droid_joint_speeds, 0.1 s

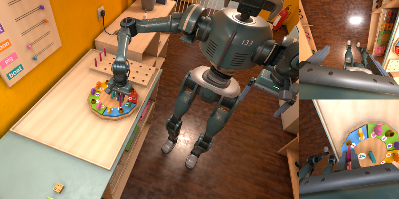R joints 58 64 -69 100 -105 84 19, 441 -353 147, 0 0 -100, 24 -97 0, 11. L joints 120 52 -90 116 -62 103 -113, 358 201 437, 0 0 -100, 0 -100 0, 110. Torso joints 490. Base. Camera 950 80 911, -59 -31 -75, -55 83 10

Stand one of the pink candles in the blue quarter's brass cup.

[-0.16, 0.00, -0.05, -0.02, -0.10, -0.19, 0.01, 0.93, 0.00, 0.01, 0.00, 0.01, 0.00, 0.00, 0.00, 0.00, 0.000, 0.000, 0.000, 0.00]
